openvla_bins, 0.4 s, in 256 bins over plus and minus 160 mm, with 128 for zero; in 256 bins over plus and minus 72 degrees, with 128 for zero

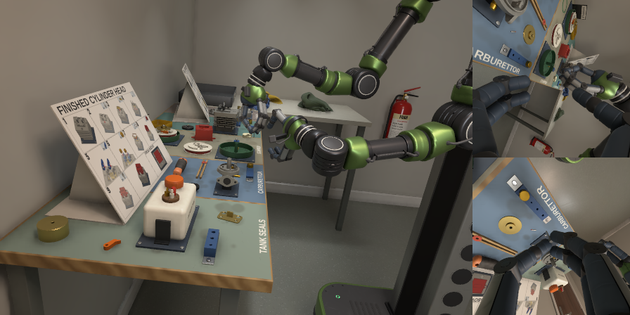R 57 -95 1073, 1 99 -11, 84 -7 -54, 0, tips 0 -8 145, 12 7 147, -12 4 146. L 101 -56 950, -46 8 89, -18 -98 -1, 53, tips 0 36 133, 12 -34 134, -12 -34 134. Base. Camera 426, 9 -94 -34

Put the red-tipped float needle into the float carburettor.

128 134 130 128 128 128 0 128 128 128 128 128 128 128 128 128 127 134 131 128 128 128 107 128 128 128 128 128 128 128 128 128 128 128 128
